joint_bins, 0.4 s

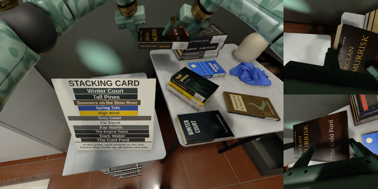R joints 111 15 -77 53 112 -83 48, 757 -65 949, 39 38 -84, 29 -91 -28, 110. L joints 116 11 -88 43 121 -97 70, 747 114 929, 26 -14 -95, 12 -98 17, 0. Torso joints 165. Base. Head 9 52. Camera 225 10 1188, 61 9 -78, 15 -99 0

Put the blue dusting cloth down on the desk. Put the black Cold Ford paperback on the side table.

128 128 128 129 128 128 128 249 128 128 128 128 128 128 128 0 128 128 130 128 128 128
